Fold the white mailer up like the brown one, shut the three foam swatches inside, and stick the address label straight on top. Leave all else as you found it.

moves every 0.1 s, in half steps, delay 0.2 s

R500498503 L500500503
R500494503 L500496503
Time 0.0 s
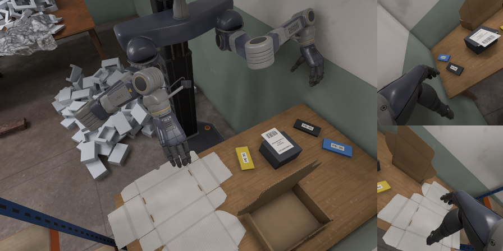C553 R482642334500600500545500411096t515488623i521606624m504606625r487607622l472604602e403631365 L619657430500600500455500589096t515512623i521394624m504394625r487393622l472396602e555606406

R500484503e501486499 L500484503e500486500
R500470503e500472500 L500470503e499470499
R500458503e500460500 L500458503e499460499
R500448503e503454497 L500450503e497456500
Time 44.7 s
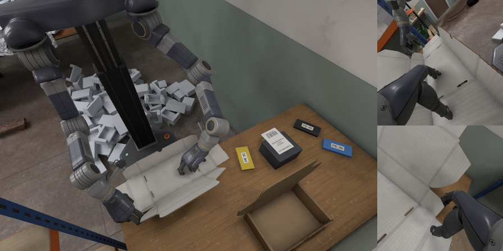C553 R436695300513598512566501425059t515510624i523584625m506585625r490540566l478540560e368661374 L490700345500600494587503549096t512511623i523399626m504401624r490459561l479460555e502643432

R485482540507474505500i501500500 Lm502499501l500500499
R492484542505472506500 Lt503493503m502498502
R504486543505468509500 Lt503494502l501500500
R514488542507468507500 Li500499500m502497501r500500501l500500501
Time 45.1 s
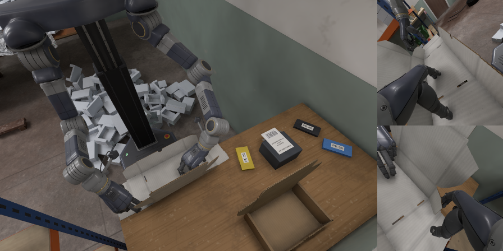C553 R432691309507598517578505437060t515510624i523585625m506585625r490540566l478540560e366662375 L489700345500600494587503549096t512512623i523399626m504402624r490459560l479460555e502643432

R527490535507468507500i501498500 Lt502494502m502498501
R537492529504468507500 Lm502497501
R545496516504468507500 Lt503495502l501501501
R549498507504470507500 Lr500501501
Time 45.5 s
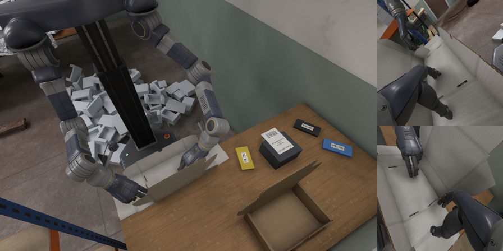C553 R436688317496598521590512458060t515509624i524584625m506585625r490540566l478540560e367661372 L489700345500600494587503549096t512512623i523400626m504402624r490459561l478460555e502644432

R548502497503474506500 Lt503496501m502496501r500501502l501501502
R543506491501480504500i499501500
R536508486501486504500m501500500
R532510485500490503500 Lt503493502m502497501
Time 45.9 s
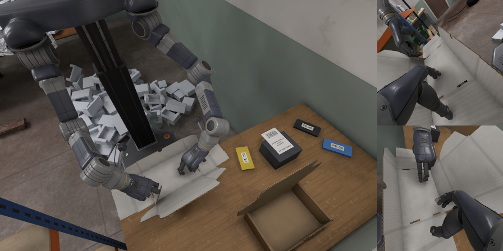C553 R446688318487597521596518478059t515509624i524583625m506584625r490540566l478540560e374654364 L489700345500600494587503549096t512512623i523400626m504402624r490460563l479461557e502644432

R528512486499494501500 Lt503494502
R520508490500496500500m500501500
R497492500500500500500 Lt502495502
R473474509499504499500
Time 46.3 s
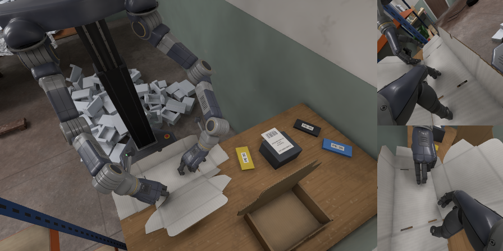C553 R453690315483596521597520485059t515509624i523584625m507584625r490540566l478540560e382646359 L489700345500600494587503549096t513512623i523399626m504401624r490460563l479461557e502643432

R460466515500508497500m500501500 Lm502496501
R457458515500510497500 Lt502494502m502497502
R461436514499518496500e469520507
R461420514499526493500 Lt503495502
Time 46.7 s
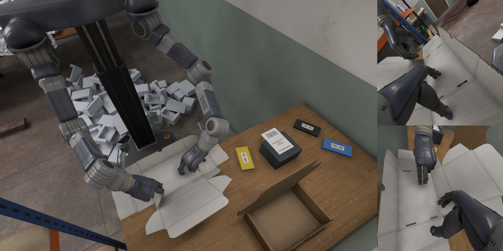C553 R446683318486597521596518480060t515509624i523584625m507584625r490540566l478540560e376651362 L489700345500600494587503549096t512512623i523399626m504402624r490460563l479461557e502644432

R437446522496520487500
R405486532495508483500 Lt503496502
R389514544495500480500 Lm502496501
R387526551494496478500
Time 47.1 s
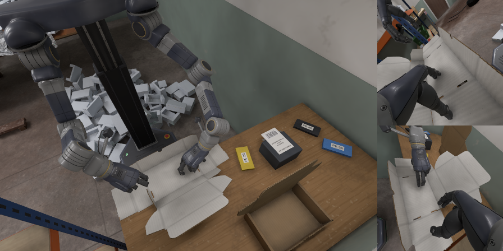C553 R435672321496598519594510467060t515509624i523584625m507585625r490540566l478540560e370656365 L489700345500600494587503548096t513511623i523399626m504402625r490460563l479461557e502644432

R388530555494496478500 Lt502494502m502497501r500500501
R392534557494496478500 Li501500500r499500500
R408550556494496481500 Li501499500r500500499l500499499
R431570555495496483500 Lt503493502m502498501
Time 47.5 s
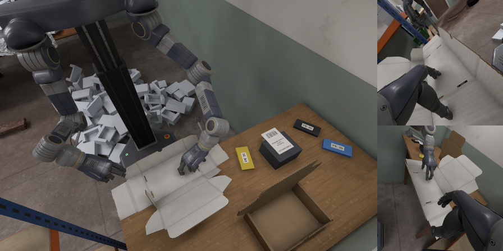C553 R412677332512598514595493468060t515509624i523584625m507585625r490540566l478540560e357668387 L489700345500600494587503549096t512512623i523400626m504402624r490460564l479461557e502644432

R470584544
R504582531 Lt503494502m502497501
R531552510 Lt503495502
R544516492
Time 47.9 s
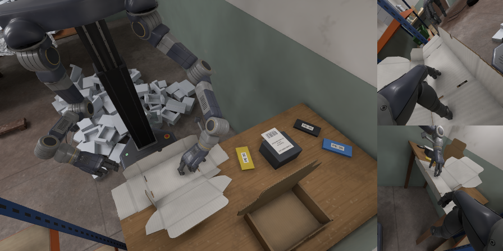C553 R401692343522597512594482470060t515509624i523584625m507585625r490540566l478540560e355672411 L489700345500600494587503549096t512512623i523399626m504402624r490460563l479460556e502644432

R539492475500498506500
R529484463501494510500
R528484459504492513500 Ll500500501
R529484458505492514500 Lt503496501r500500501
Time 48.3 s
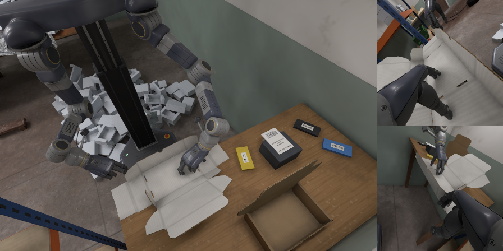C553 R409694339517598513595487473060t515509624i523584625m507584625r490540566l478540560e355672406 L489700345500600494587503549096t513511623i523399626m504402624r490460563l479460556e502644432

R533486462503492516500m499501500 Lm502496501l500501501
R538488468503492516500
R545490475503492519500 Lt502494502m502497501
R548492481503492519500 Lt502495502
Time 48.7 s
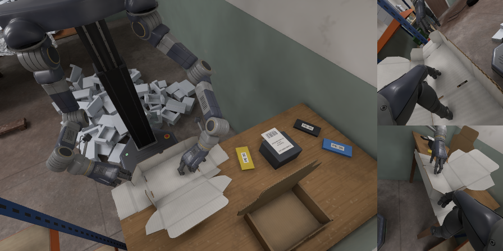C553 R415692332507598516597497478060t515509624i523584625m506584625r490540566l478540560e356670393 L489700345500600494587503549096t513512623i524399626m504402624r491460563l479460557e502644432

R551494491503490519500
R551494503503490519500 Li500499500
R549492515503490519500 Lt502494502
R546492523502490520500 Lt502495502
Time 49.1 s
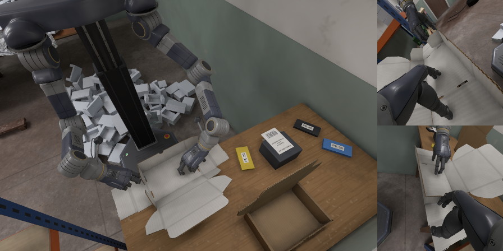C553 R425690329491598519598512485060t515509624i523584625m506585625r490540566l478540560e361665379 L489700345500600494587503549096t513512623i523399626m504402624r491460563l479461558e502644432

R540494532502490520500
R532496538502490517500i501501500 Lt502496501m502496501
R521500538502492511500
R514504536502496509500i501502500 Lt502494502m502497502
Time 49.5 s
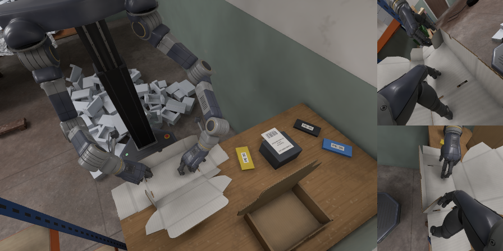C553 R434689334475595520596527493060t515509624i523584625m506585625r490540566l478539560e368660372 L489700345500600494587503549096t513512623i523399626m504402624r491460563l479461558e502644432

R507506534501498507500
R506504527501498504500 Lt502495502
R499494501 Lt502493502i501500500m502498501
R493480477500500497500 Lt502494502r499499499l500499499
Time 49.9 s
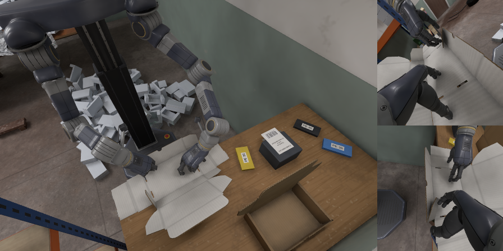C553 R436689342468593520594533496060t515509624i524585625m506585625r490540566l478539560e370660372 L489700345500600494587503549096t513511623i523399626m504402624r491460563l479461558e502644432

R488472463500502494500 Lt503495502m502497501
R486466461499504493500 Li500499500
R486448467498506489500i500499500 Lt503496501
R483434475498508486500 Lr500500501
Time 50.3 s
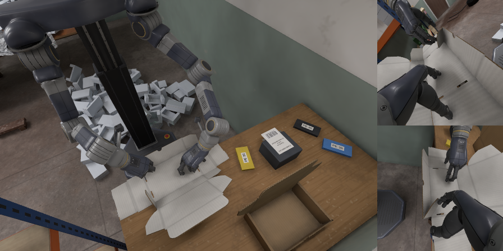C553 R435685337471593520595531495061t515509624i524585625m506585625r490540566l478540560e371659370 L489700345500600494587503549096t513511623i524400626m504402624r490459563l478460557e502644432

R480442481498508486500 Ll501501501
R478462485499504490500 Li500499500
R483482491 Lm502496501
hold
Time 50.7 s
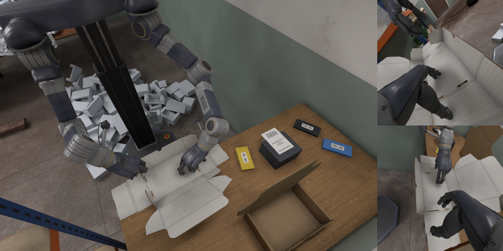C553 R432673332481596519597521490060t515509624i524585625m506585625r490540566l478539560e369657367 L489700345500600494587503549096t513512623i523399626m504402624r490459563l479460557e502644432

Lr500501501
Ll500500501
hold
R496502501499502499500t500496500i500504500m500504500
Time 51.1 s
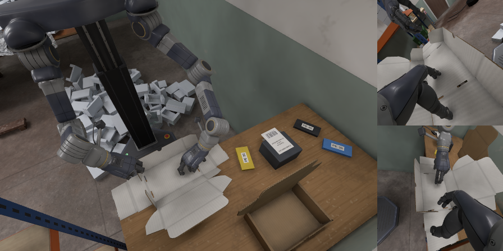C553 R431671331482596520597520490060t515509624i524585625m506585625r490540566l478540560e369657367 L489700345500600494587503549096t513512623i523399626m504402624r490460564l479461558e502644432

R477512502496502490500t500487500i500512500m500512500
R452526503494502481500t500480499i499517500m500520500
R425542506487504471500t500483499i499514500m500517500
R405552508483506464500i500508499
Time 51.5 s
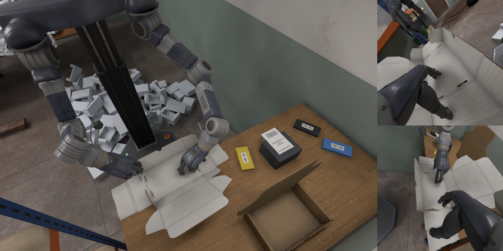C553 R426674332489598517598513488084t515498625i524597626m506596626r490540566l478540560e364661372 L489700345500600494587503548096t513512623i523399626m504401624r490460565l479461558e502644432

R393558510482506459500t500497499i500504499
R392560509482506459500
R393564507482506459500
R401572506482506459500
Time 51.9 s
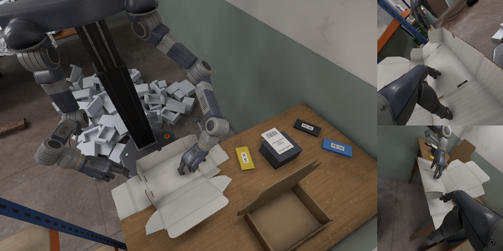C553 R408685333515599506598486484096t515489623i524604625m506606626r490540566l478540560e356670393 L489700345500600494587503549096t513512623i523399626m504402624r490460565l479461558e502644432

R426590502484506461500
R459604497486504464500
R488608492490500471500
R506602489494500476500
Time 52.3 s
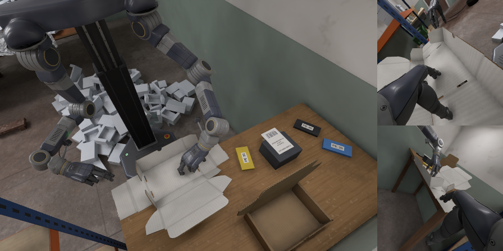C553 R391701333545589493588455483096t515488623i523605625m506606626r490540566l478540560e356672411 L489700345500600494587503549096t512512623i523399626m504402624r490460565l479461558e502644432

R513582485495500483500
R515560481498500489500
R517536474497500494500
R517514468
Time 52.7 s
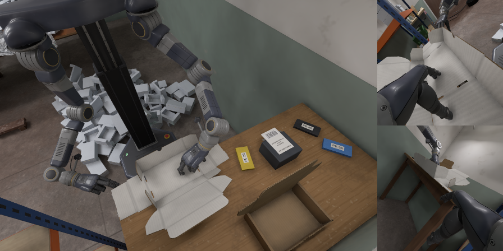C553 R392721330559580489578440485096t515488623i523605625m506606626r490540566l478540560e356672407 L489700345500600494587503549096t513512623i523399626m504402624r490460565l479461558e502644432

R511484479
R502462493
R499450501 L494526508
R499446501501498501500
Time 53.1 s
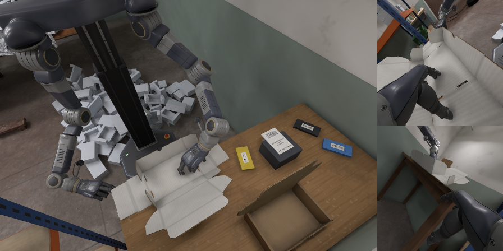C553 R395721325561579488577438485096t515488623i523605625m506606626r490540566l478540560e354671400 L489700345500600494587503548096t513512623i523399626m504402624r490460565l479461558e502644432

R500444500501496504500
R501444499502492509500
R506444497502490511500m501501499
R510444493501490513500
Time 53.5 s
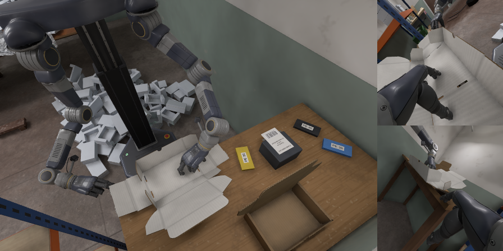C553 R395710325559580490579440487096t515488623i523605625m506606626r490540566l478540560e355671403 L489700345500600494587503548096t513512623i523399626m504402624r490460565l479461558e502644432

R519446491502490514500
R526448490502488514500
R529450490501488513500m500502500
R532452490501490513500
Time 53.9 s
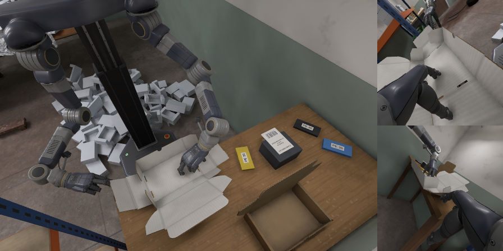C553 R397698324551586495586449492096t515488623i523605625m507605625r490540566l478540560e355671400 L489700345500600494587503548096t513512623i523399626m504402624r490460565l479461558e502644432

R537456491501490513500e493490463
R540458491501488513500m499502500
R541460492499490514500
R544462495499490514500
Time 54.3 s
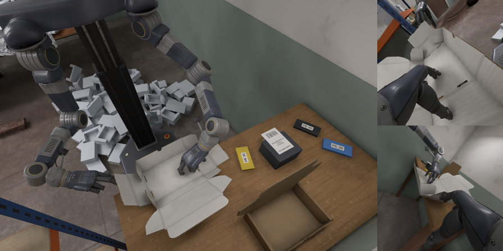C553 R405687322541591500591459500096t515488623i523605625m507607625r490540566l478540560e353669391 L489700345500600494587503548096t513512623i523399626m504402624r490460565l479461558e502643432

R548466497499488514500
R550470498499488514500
R551476503499490514500m500499500
R551480508498490513500i500503499
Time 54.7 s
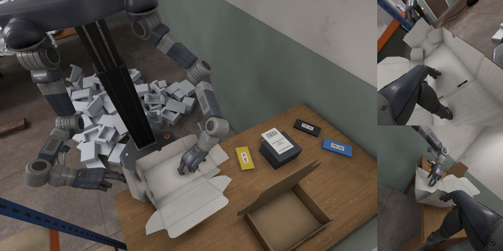C553 R414680321531595502595468508096t515488623i523604625m506608625r490540566l478540560e355667384 L489700345500600494587503548096t513512623i523399626m504402624r490460565l479461558e502643432

R547484514498490510500i501504499
R538490515500492508500i501504498
R504500499i501504498
R470512482499500499500
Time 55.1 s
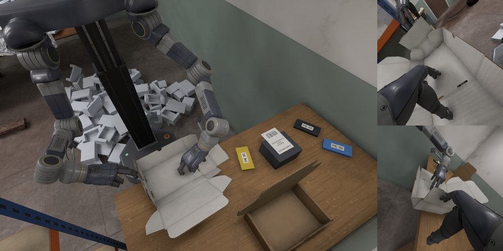C553 R424676323522597503596477515096t515488623i524604625m506607625r490540566l478540560e358664376 L489700345500600494587503548096t513512623i523399626m504402624r490460565l479461558e502643432

R443520470500500494500i500505498
R431522463502500493500i500506498
R427516458i500505498
R430506461500502497500i500501499
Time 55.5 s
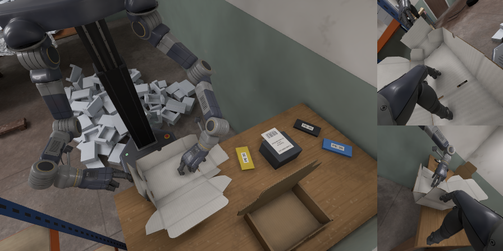C553 R417679319523597504596476516096t515488623i524604625m506607625r490540566l478540560e357663375 L489700345500600494587503548096t513512623i523399626m504402624r490460565l479461558e502643432

R444480477500506506500i500498501
R469454498498510515500
R510444529497516527500
R544448555498520531500
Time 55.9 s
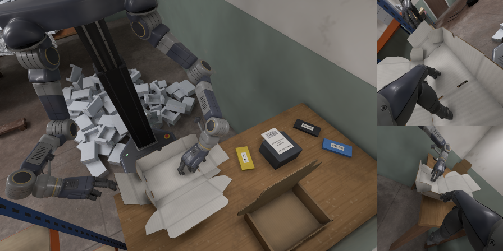C553 R403677312522597503597477513096t515488623i524607624m506607625r490540566l478539560e353662372 L489700345500600494587503548096t513512623i523399626m504402624r490460565l479461558e502643432

R547462555499518525500
R535474539498512518500
R517486519501506510500
hold
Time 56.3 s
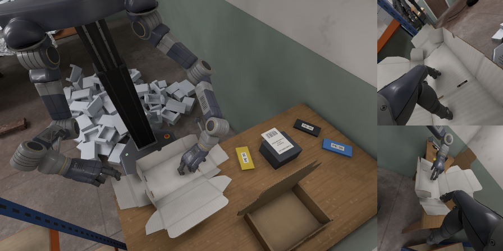C553 R409668322503600500600497500096t515488623i524606624m506607625r490540566l478539560e355662373 L489700345500600494587503548096t513512623i523399626m504401624r490460565l479461558e502643432

hold
hold
R519506518501504507500t500503501i500497501m500496500
R542514537502508514500
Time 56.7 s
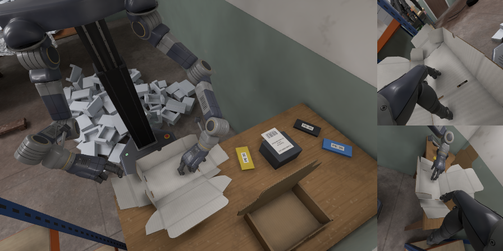C553 R411666323500600500600500499096t515488623i524606624m506607625r490540566l478539560e357662373 L489700345500600494587503548096t513512623i523399626m504402624r490460565l479461558e502643432

R564520558502514520500
R577522570503518524500
R584526578504520529500
R587528578504520529500
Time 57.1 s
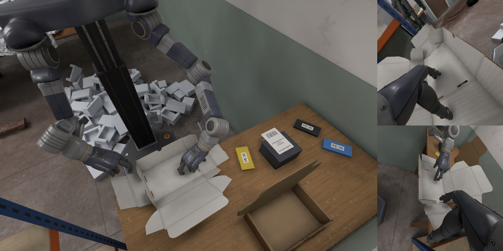C553 R420670333489599502599512491096t515491624i524603625m506603625r490540566l478540560e360663375 L489700345500600494587503548096t513512623i523399626m504402624r490460565l479461558e502643432

R584534575502522520500
R575542565500522506500
R549548536494520481500
R521550505488516463500
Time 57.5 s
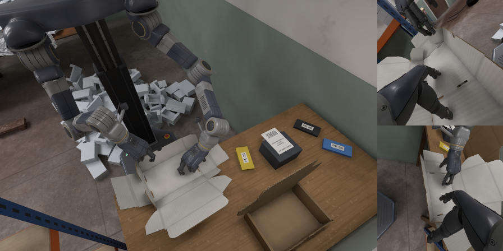C553 R438676350472596507593529476096t515491624i524603625m506603625r490540566l478540560e369662375 L489700345500600494587503548096t513512623i523399626m504402624r490460565l479461558e502643432

R506548486488510463500
R507544475491506473500
R513540469495502486500
R516534470
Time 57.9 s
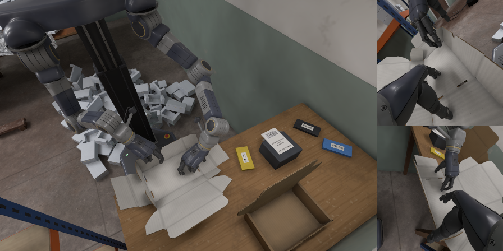C553 R445687351494600502594506465096t515491624i524603625m506603625r490540566l478540560e363668388 L489700345500600494587503549096t513512623i523399626m504401624r490460565l479461558e502643432

R516518470504500507500
R517502471506500519500
R517500474510500529500e545466424
R514504479513500532500t499502501
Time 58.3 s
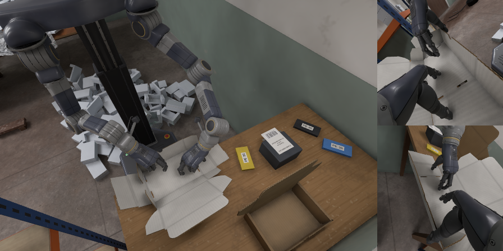C553 R448692344493600503593507465096t516489623i524603625m506603625r490540566l478540560e363668388 L489700345500600494587503549096t513512623i523399626m504401624r490460565l479461558e502643432

R508510488511500530500t499503501
R503516494510500526500
R500520497509500522500
R500520500508500517500t500505501
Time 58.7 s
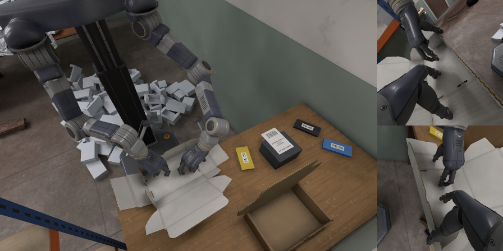C553 R450694341471595511589531467096t515488623i524603625m506603625r490540566l478540560e373660374 L489700345500600494587503548096t513512623i523399626m504401624r490460565l479461558e502643432

R500516500505500512500t499507502
Rt499507502i500498501m500497501
Rt499508502i500497501m501497501r500500498l501500498
R493516501r500500497
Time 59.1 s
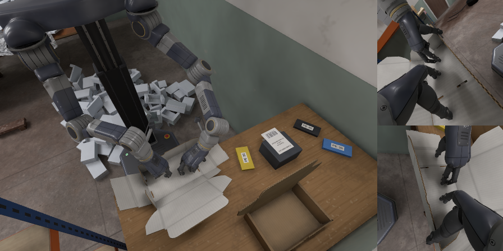C553 R450695341462592514586540468096t516488623i524602625m506601625r490540566l478540560e378656370 L489700345500600494587503549096t512512623i523399626m504401624r490460565l479461558e502643432

Rt499508502r500500497l501500497 L493522507t503496502
Rt499506502i500499500m500499501r500500497 L494504508t503497501i501498499m502495501r500500501
Rt499504501r500500497l500500498 L494482508t503499501i501496499m502494501l500500501
Ri500501500m500501501r500501498 L496454514504492499500t502501500i501495499m502495501r500500501
Rt499505502r500501500 L502428523504480499500m501497500r500500501e524490538
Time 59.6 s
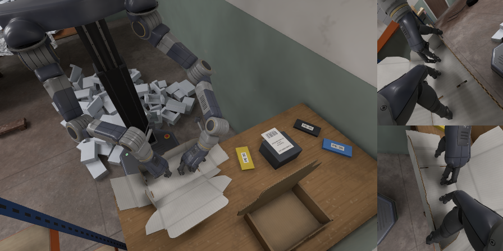C553 R450695341463592514586540468096t516488623i524601626m506599625r490540563l479540557e378656370 L489700345500600495588502548096t513511623i523399626m504399625r490460565l479461558e502643432

Rl500500501 L508410539504466502500e527490557
Rt498503501m500502500r500500502 L515406549506456503500t500501500
Rt498506502m500501501 L530432551507448507500
Rt498510503i500499500m500498501 L544466549507442510500
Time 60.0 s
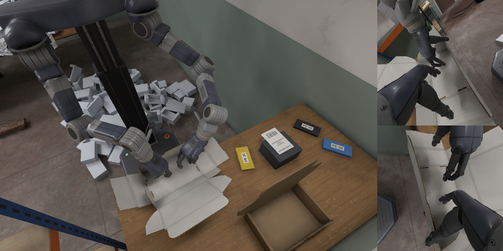C553 R450695341463592514586540468096t517486622i524599626m506600625r490541562l479540556e378657370 L490686351501600498580501560096t515512623i524395624m506394625r490460566l478461559e507642440

Rr500500499l500500499 L556488547508440512500
Rr500501498 L559500544506440513500e486518562
Ri500503499 L559504544506442513500
Rl501501499 L559504544506444513500
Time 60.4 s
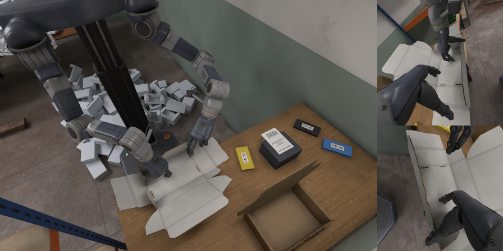C553 R450695341462592514586540468096t517486623i523596627m506600625r490541563l478540557e378656370 L499677362494600501548502588096t515512623i524394624m506394625r490460566l478461559e506646456

L548502535504454510500
L534502526503466506500
L518502514503482503500
hold
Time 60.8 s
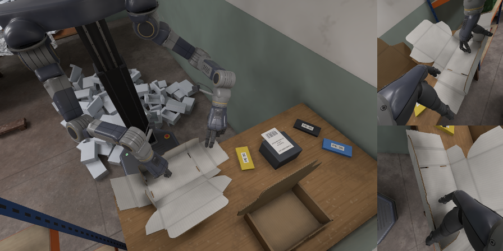C553 R450695341462592514586540468096t516487623i523595627m506599625r490541561l479540555e378656370 L511677371484599500509501600096t515512623i524394624m506394625r490460566l478461559e502650466

hold
Rr500500499l500500499
hold
hold
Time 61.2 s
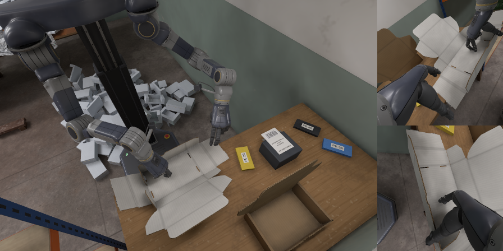C553 R450695341462591514586540468095t517487623i523595627m506599625r490542561l479541555e378656370 L513677373483598500501500600096t515512623i524394624m506394625r490460566l478461559e500650468

hold
L497500497
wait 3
L508512479500488500500t500490501i500513501m500509500
L518524454500476500500t500486501i500516501m500512500
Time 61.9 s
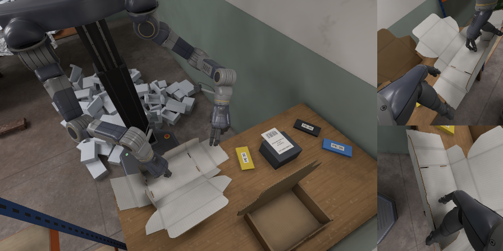C553 R450695341462591514586540468095t517487623i523595627m506599625r490541560l479541554e378656370 L513678372483598500501500600096t515512623i524394624m506394625r490460566l478461559e501650468

L528536429500466500500t500486501i500514500m500512500e509498457
L535546414500460500500i500505500m500512500e511494444
L531560412500464497500i500506500m500511500e505496437
L522566420500474497500t500497498m500505500
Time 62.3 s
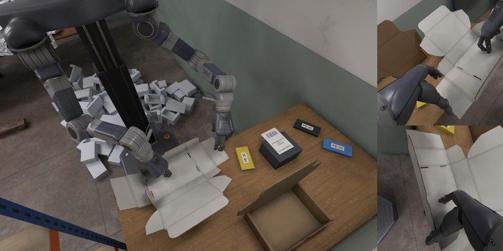C553 R450695341462591514586540468095t516487623i523595627m506599625r490541560l479541554e378656370 L517682363482598498485500599078t515500625i524409625m506405625r490460566l478461559e501650462

L505558437499486499500t500502500i500502500
L487544453t501489500i499507500m500506499r500500499l501500499
L469524463499500499500t500497500i500501500m500502500r500499500l501500500
Rr499500499 L457504474r500499500
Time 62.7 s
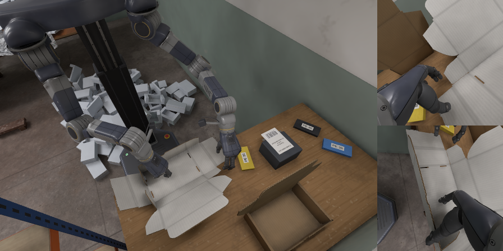C553 R450695341462591514586540468095t517487623i523595627m506599625r490541560l479541554e378656370 L522695347483598495467499594066t515495624i524415625m506414625r490460566l478461559e502649449

L465486500501508499500t500501500r500500501
L475476523504514502500
L481472533504518502500
L479470533506522500500e516488518
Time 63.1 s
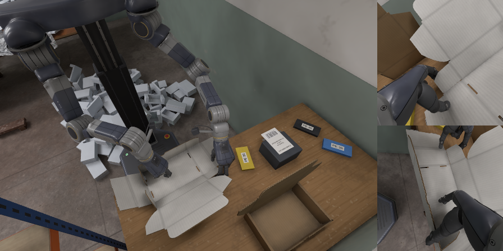C553 R450695341462591514586540468095t517487623i523595627m506599625r490541559l479541554e378656370 L515697342484599495469499595061t515492625i524416625m506416625r490459566l479461559e500650446

L473470527507526502500
L469472523508528503500
L462476515510530502500i500501501
L457480506508532500500
